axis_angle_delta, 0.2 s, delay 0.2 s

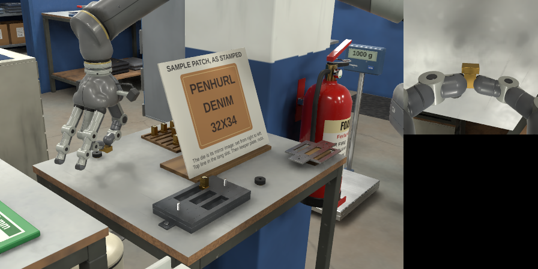R 764 -178 47, 0 0 -100, 36 93 0, 7, tips 0 -17 158, 30 112 167, 0 13 160, -30 111 167. Base. Camera 418 760 446, 11 -93 -35, -99 -12 1

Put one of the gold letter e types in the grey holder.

position: -0.5 -0.6 1.8; rotation: 0.00 -0.02 -1.00 12.1; gripper: 0.0; thumb: 0.0 0.2 -0.1; index: 0.0 0.0 0.0; middle: 0.0 -0.3 -0.2; ring: 0.0 0.0 0.0
base: 0.0 0.0 0.0
